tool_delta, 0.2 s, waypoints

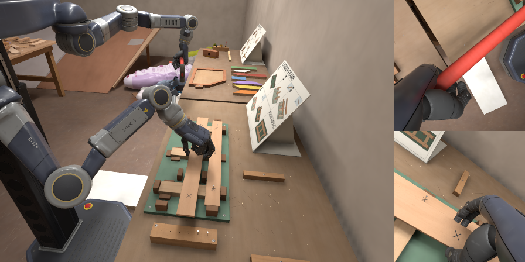R 14 474 592, 1 100 7, 99 0 -11, 40, tips 15 18 124, 23 73 126, 6 73 125, -10 42 56, -22 41 51. L -126 382 1206, -80 60 -10, -60 -80 7, 0, tips 35 -65 102, 20 -42 64, 6 -40 64, -10 -37 60, -22 -34 57. Base. Camera 573, 2 55 84, 100 -3 0

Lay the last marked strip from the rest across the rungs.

R529469505501500500485t501515498i499492499m500493498r500500500l500500500 L501501499501501502500t500499500i500498497m499499498r499493493l499493490 B500500500
